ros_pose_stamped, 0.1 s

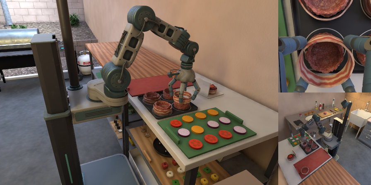R 474 -170 74, 0 0 -100, 70 72 0, 94, tips 0 -55 157, 58 0 158, 0 58 157, -56 0 157. Base. Camera -99 -903 527, 35 83 -44, 92 -39 1
pose: {position: {x: 0.4739, y: -0.1700, z: 0.0737}, orientation: {x: -0.377, y: -0.926, z: 0.000, w: 0.001}}
gripper: {position: 0.0944}
thumb: {thumb_x: 0.0000, thumb_y: -0.0551, thumb_z: 0.1571}
index: {index_x: 0.0576, index_y: 0.0000, index_z: 0.1577}
middle: {middle_x: 0.0000, middle_y: 0.0583, middle_z: 0.1574}
ring: {ring_x: -0.0558, ring_y: 0.0000, ring_z: 0.1572}
base: {forward: 0.0000, left: 0.0000, turn_left: 0.000}

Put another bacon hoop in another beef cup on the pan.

pose: {position: {x: 0.4741, y: -0.1700, z: 0.0586}, orientation: {x: -0.377, y: -0.926, z: -0.001, w: 0.001}}
gripper: {position: 0.0796}
thumb: {thumb_x: 0.0000, thumb_y: -0.0516, thumb_z: 0.1565}
index: {index_x: 0.0526, index_y: 0.0000, index_z: 0.1569}
middle: {middle_x: 0.0000, middle_y: 0.0518, middle_z: 0.1571}
ring: {ring_x: -0.0496, ring_y: 0.0000, ring_z: 0.1566}
